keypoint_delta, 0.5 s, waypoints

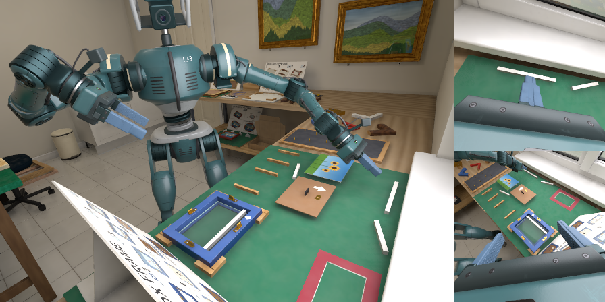R -204 154 499, 73 67 16, 28 -8 -96, 110. L 428 405 640, 60 62 -51, -64 -1 -77, 0. Base. Camera 496, -4 42 91, 100 9 0

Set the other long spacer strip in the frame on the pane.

R500500500 L548552460 B500500500
